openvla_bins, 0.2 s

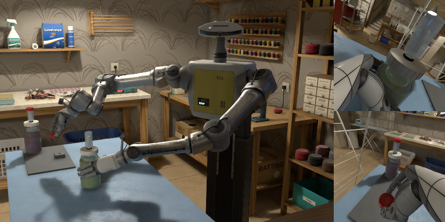R -539 107 1692, -38 93 -3, -56 -20 81, 20, tips 14 24 134, 18 72 135, 7 49 67, -11 46 60. L -334 247 1518, -68 36 64, 62 -18 76, 79, tips 11 -2 134, 25 -96 135, 7 -98 135, -11 -98 131. Base. Camera 674, 0 -97 -23

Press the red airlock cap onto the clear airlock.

153 116 102 128 101 121 14 128 128 128 128 128 128 128 128 128 128 128 128 128 128 128 128 128 128 156 128 128 128 128 127 128 128 128 128 128 128 128 128 128 128
